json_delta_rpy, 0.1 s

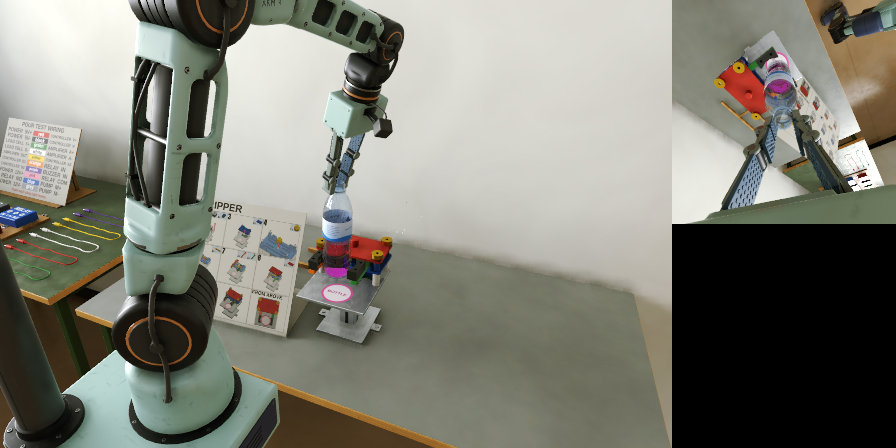R 461 -37 411, 12 29 -95, -94 34 -2, 25. Base. Camera -295 -366 743, 81 35 -46, 40 -92 0

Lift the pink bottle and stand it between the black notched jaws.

{"arm": {"position": {"x": 0.2, "y": -0.1, "z": -1.8}, "rotation": {"roll": -0.1, "pitch": 0.1, "yaw": 0.0}, "grip": 0.14}}
